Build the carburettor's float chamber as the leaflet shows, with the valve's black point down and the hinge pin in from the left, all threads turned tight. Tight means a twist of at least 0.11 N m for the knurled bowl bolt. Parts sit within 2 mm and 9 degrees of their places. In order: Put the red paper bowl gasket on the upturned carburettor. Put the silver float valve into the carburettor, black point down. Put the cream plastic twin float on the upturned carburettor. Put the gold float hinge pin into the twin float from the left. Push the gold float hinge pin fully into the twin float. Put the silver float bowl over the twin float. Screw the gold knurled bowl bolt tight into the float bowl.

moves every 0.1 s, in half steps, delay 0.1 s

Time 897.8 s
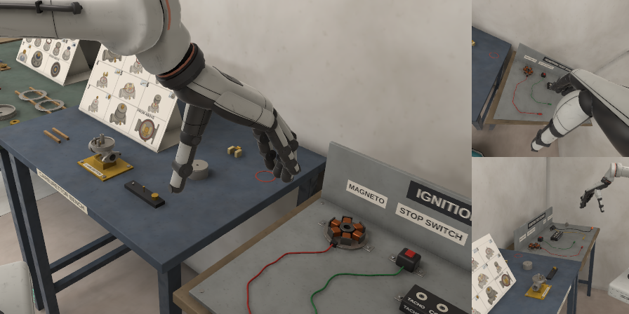C530 R497597404501600500591500541136t521485675i530648677m506649678r482650673l460647646e367546385

hold
Ri499500500m500498500
Ri497500500m500473498r500485502l500497502
Ri494500500m501437479r501441491l502469509
Ri493500499m502423446r502417458l509424494
Rm503446439r503430425l510414454
Rm502478457r502469435l506446436
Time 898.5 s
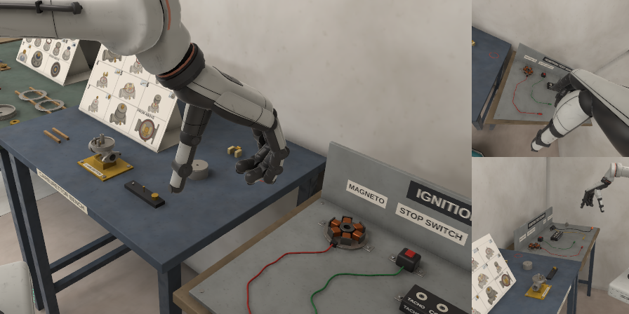C530 R497597404501600500591500541103t521484675i523645677m507572639r484573646l466587649e367546385

R500500500m501496484l501487452
Rm500499491r501500492l499502479
Rr501500497l501500495
Rl501500497 B501501505
Rl501500497 B502502517
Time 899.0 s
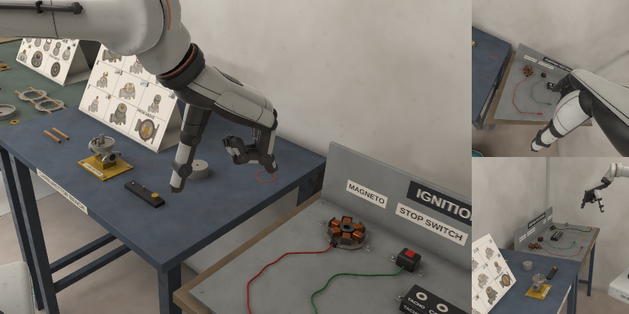C530 R497597404501600500591500541097t521484675i522643678m508562606r486557595l469554588e367546385

Rl501501498 B503504533
Rl501501498 B505506548
B506507559
B507508567
B507509569
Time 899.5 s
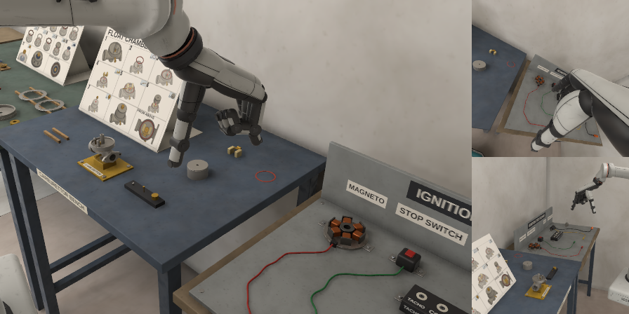C530 R492597428500600500583500555097t521484675i522643678m508562606r486557594l470556585e367546388

B507509567
B506508559
B505506548
B503504533
B501502517
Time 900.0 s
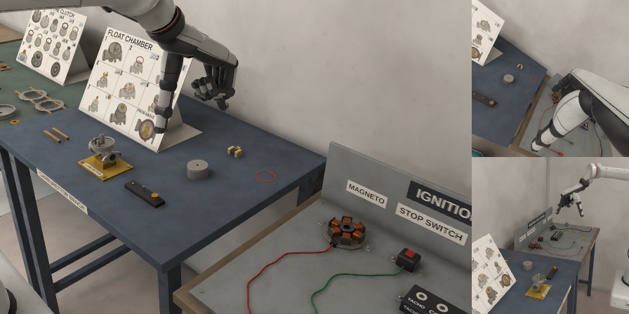C530 R480597457501600500571500571097t521484675i522643678m508562606r486557594l470556584e366546393

hold
hold
hold
hold
R504508506498504502500t500504501i500498500
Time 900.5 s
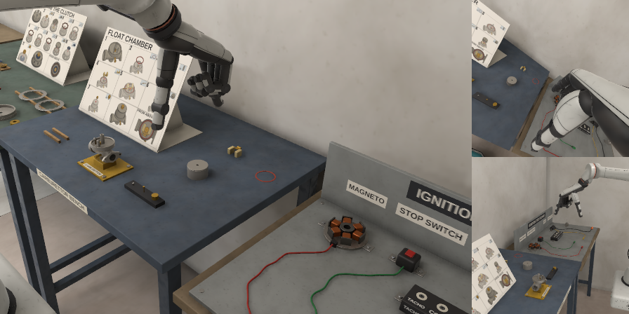C530 R478597461501600500568500573097t521484675i522643678m508562606r486557594l470556584e365546393

R513518515498506506500t500509501i500492500
R524532531497512512500t500514501i500492500
R534546542495518516500t500513500i500493498
R543564558491526516500t500512500i500492499
R547576568489530517500t500513500i500489500
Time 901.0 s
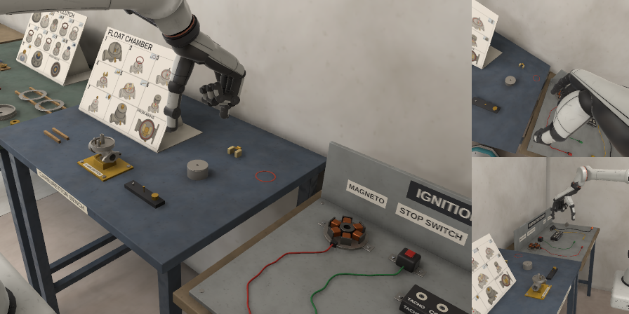C530 R484605468490599497576510564075t522500676i522631678m508562606r486557594l470556584e375545397

R550582574489532513500t500513500i500487500
R552584575488534507500t500512500i500487500
R550582576490534501500t500510499i499488494
R546582574490534497500t500509494i500488485
R546582574492532492500t500510487i500495491
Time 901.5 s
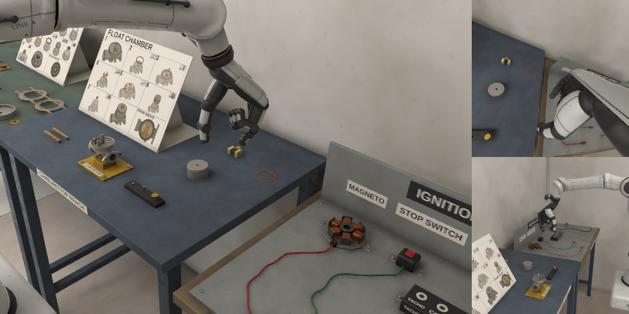C530 R497627488478597491590524536045t522519676i521610674m508562606r486557594l470556584e399548414

R546582574491530488500t500508486i500497491
R546580572493530484500t501505502i500496502m500500498r500501499l500500499
R546582572495530480500t502510496i503487491m500500499r499500500l500499500
R548582570499530478500t502506490i502494492
R547578568505532476500t499498492i500504497m500500501r500500501l500500501
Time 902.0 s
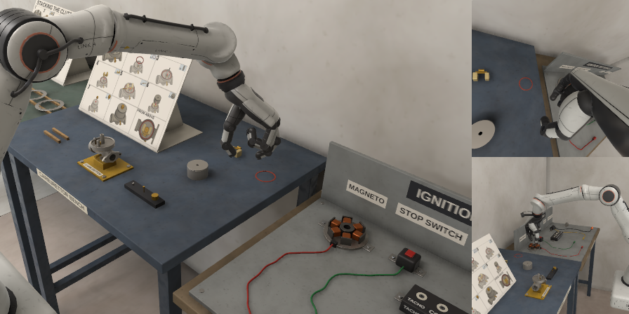C530 R511650508485598489599516506024t524534665i524597661m509562605r486557593l470555584e415560434

R543572558509532478500t498493499i498509504
R536568546511530481500
R527556529509526486500t499498502
R519542517509518490500
R510526507508510494500
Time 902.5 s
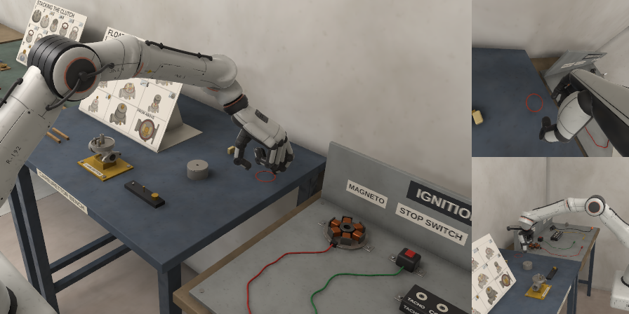C530 R521668521498600498598502480033t522528661i522604662m508562606r486557594l470556585e423575449

R504516500
hold
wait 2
R498498498
hold
hold
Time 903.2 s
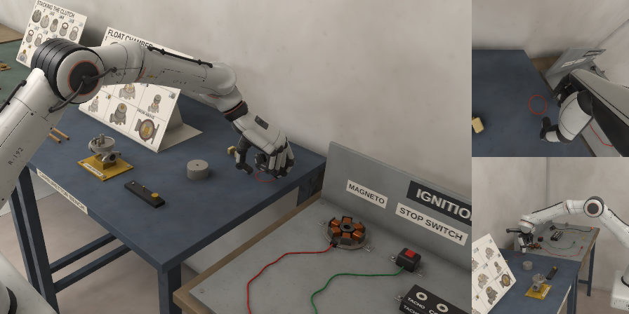C530 R522672522500600500597500477033t522528661i522604662m508562606r486557594l470556585e424576451

hold
hold
hold
R498496498
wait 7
R498500498500500498500
hold
hold
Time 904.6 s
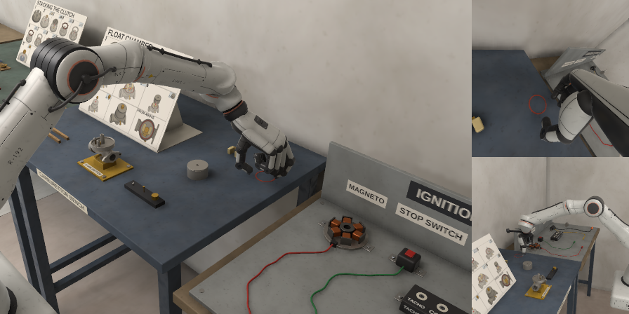C530 R522672522500600500597500477033t522528661i522604662m508562606r486557594l470556585e424576450

hold
hold
hold
R500498498
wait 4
R500496498
R500496498500500502500
hold
hold
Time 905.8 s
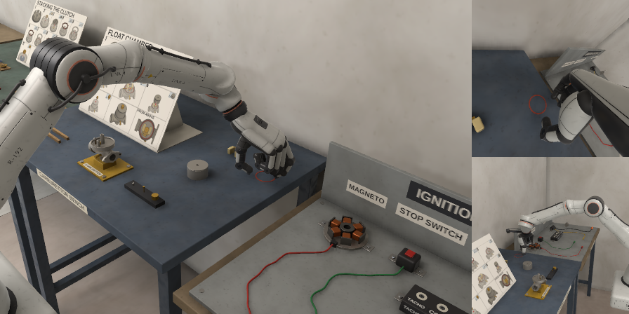C530 R522671522500600500597500477033t522528661i522604662m508562606r486557594l470556585e424576451

R498500500
hold
hold
R500496498
hold
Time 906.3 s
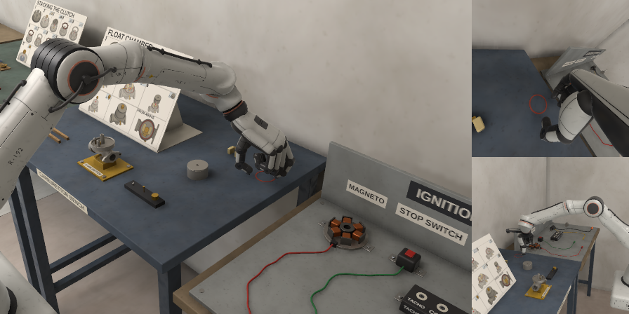C530 R522672523500600500597500477033t522528661i522604662m508562606r486557594l470556585e424576451

hold
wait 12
R502500504
R505500510
R507504520
R509506524
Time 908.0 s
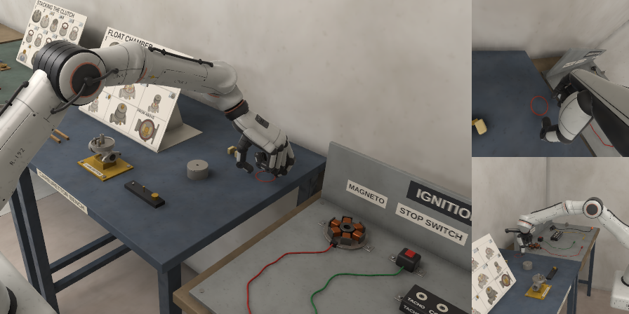C530 R523672524499600500597500477033t522528661i522604662m508562606r486557594l470556585e425578452

R509508522
R507510516
R502508508
R500504502
hold
